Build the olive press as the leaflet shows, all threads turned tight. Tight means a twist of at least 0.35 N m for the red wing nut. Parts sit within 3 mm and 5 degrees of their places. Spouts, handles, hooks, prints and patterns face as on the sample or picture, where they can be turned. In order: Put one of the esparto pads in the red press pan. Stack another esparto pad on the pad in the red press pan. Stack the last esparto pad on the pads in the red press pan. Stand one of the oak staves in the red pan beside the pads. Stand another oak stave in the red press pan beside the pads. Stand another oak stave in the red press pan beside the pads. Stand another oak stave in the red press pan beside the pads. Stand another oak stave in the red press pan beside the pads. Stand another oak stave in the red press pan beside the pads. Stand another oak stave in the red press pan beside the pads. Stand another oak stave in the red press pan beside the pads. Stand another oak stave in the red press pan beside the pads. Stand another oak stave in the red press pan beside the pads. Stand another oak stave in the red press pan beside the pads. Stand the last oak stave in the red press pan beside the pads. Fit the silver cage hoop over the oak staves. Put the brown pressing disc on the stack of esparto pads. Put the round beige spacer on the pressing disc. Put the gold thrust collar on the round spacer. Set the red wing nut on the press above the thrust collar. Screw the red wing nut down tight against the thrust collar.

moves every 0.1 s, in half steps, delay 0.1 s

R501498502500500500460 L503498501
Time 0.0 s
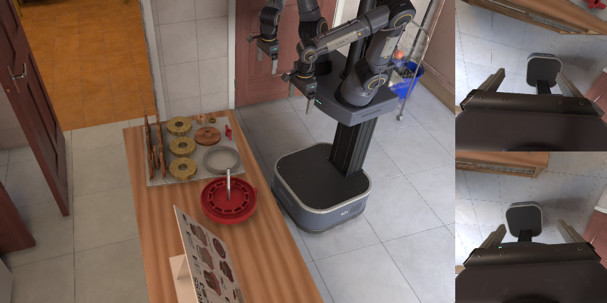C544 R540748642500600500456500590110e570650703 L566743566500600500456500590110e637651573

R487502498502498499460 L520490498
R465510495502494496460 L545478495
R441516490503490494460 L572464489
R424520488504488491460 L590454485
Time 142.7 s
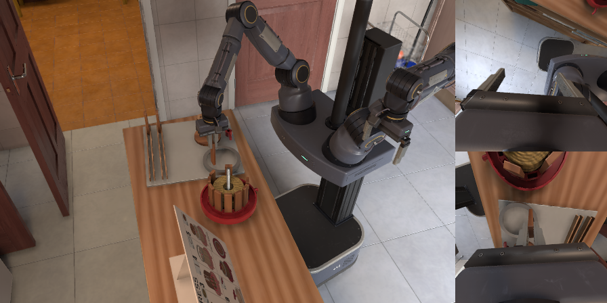C544 R485767532500600500408500461010e510664592 L609710468500600500448500586110e668664518

R590498439500492500500
R593500437500492500500
R587500438499494498500
R571502436499494498500
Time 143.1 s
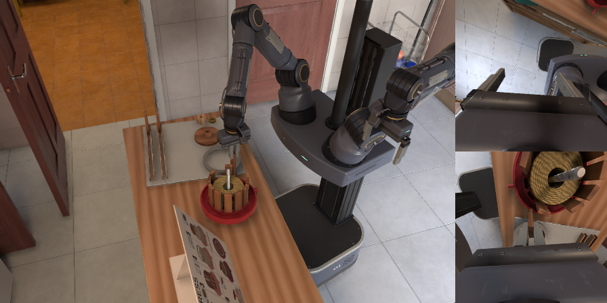C544 R504768519500600500410500456010e515663583 L609710468500600500448500586110e668664518

R552504433500494500500
R523510440500494500500
R503512452
R494508473
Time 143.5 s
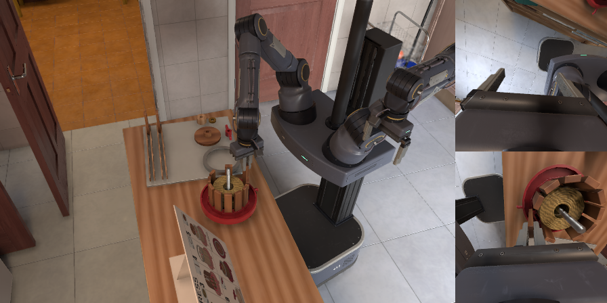C544 R513769505500600501412500452010e517666571 L610710468500600500448500586110e668664518

hold
R499498503498498501500
hold
hold
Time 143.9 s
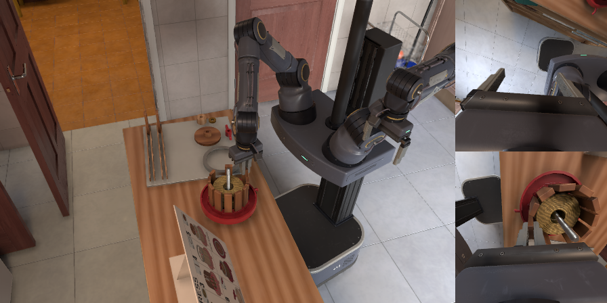C544 R512770503500600500413500451010e516668568 L609710468500600500448500586110e668664518

R501500502
R503502501
R501506502
R501508502
R501508502
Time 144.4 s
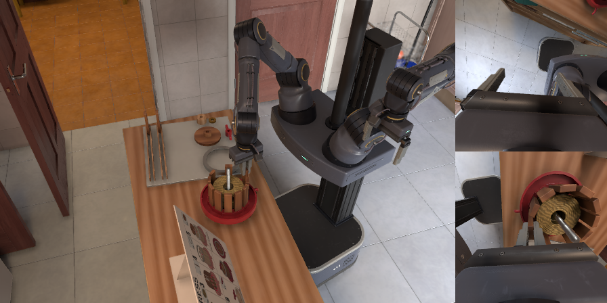C544 R513771503500600500413500451010e516668568 L609710468500600500448500586110e668664518

R501508502
R500508504
R501510502
R501508502
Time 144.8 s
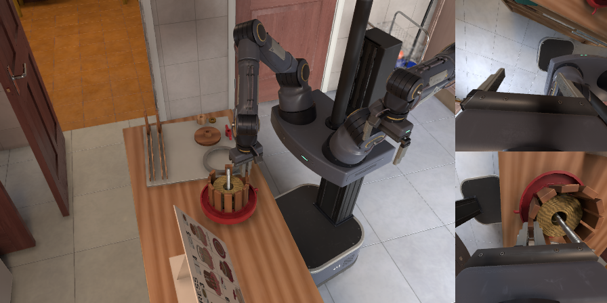C544 R513773503500600500413500451010e516669567 L609710468500600500448500586110e668664518

R501508502
R501508502
R501508502
hold
